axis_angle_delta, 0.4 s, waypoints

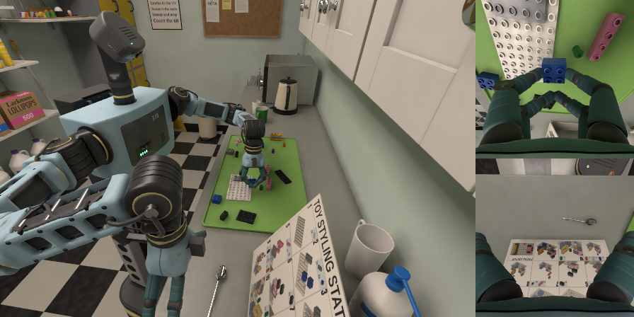R 466 -352 222, 0 0 -100, -25 97 0, 112, tips 19 -95 113, 19 94 113, -19 94 113, -19 -94 113. L 446 139 66, 7 -15 -99, 92 39 1, 25, tips 19 19 130, 19 -22 131, -19 -6 125, -19 5 126. Base. Camera 646 -520 636, -31 77 -55, 93 37 0

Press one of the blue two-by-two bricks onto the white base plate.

right position: 0.0 0.0 0.0; index: 0.0 0.0 0.0; middle: 0.0 0.0 0.0; ring: 0.0 0.0 0.0
left position: -1.3 -3.4 -1.7; rotation: -0.09 0.06 -0.99 6.8; gripper: 1.0; thumb: 0.0 -2.2 -0.9; index: 0.0 3.4 -1.7; middle: 0.0 1.4 -0.8; ring: 0.0 -1.4 -0.8
base: 0.0 0.0 0.0
